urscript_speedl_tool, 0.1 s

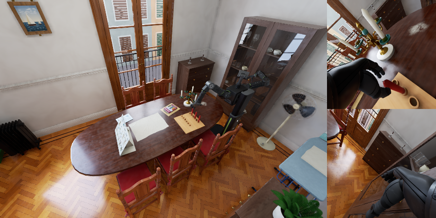R 1538 1154 2126, 0 100 0, -52 0 85, 81, tips 13 -10 103, 18 89 104, 3 90 105, -11 90 102, -24 88 86. L 489 1346 1564, 0 100 0, 21 0 -98, 34, tips 13 -17 105, 20 -63 105, 5 -63 106, -8 -33 55, -18 -33 50. Base. Camera 1497, 2 66 75, 100 -3 0

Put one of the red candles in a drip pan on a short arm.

speedl(in_tool([0.000, 0.000, 0.000, 0.00, 0.00, 0.00]), a=5) # right
rq_move(0) # right
set_thumb([0.000, 0.000, 0.000]) # right
set_index([0.000, 0.000, 0.000]) # right
set_middle([0.000, 0.000, 0.000]) # right
set_ring([0.000, 0.000, 0.000]) # right
set_little([0.000, 0.000, 0.000]) # right
speedl(in_tool([0.006, 0.007, 0.064, 0.00, 0.00, 0.00]), a=5) # left
rq_move(149) # left
set_thumb([0.000, 0.000, 0.000]) # left
set_index([0.000, 0.000, 0.000]) # left
set_middle([0.000, 0.000, 0.000]) # left
set_ring([0.000, 0.000, 0.000]) # left
set_little([0.000, 0.000, 0.000]) # left
set_base([0.000, 0.000, 0.00])
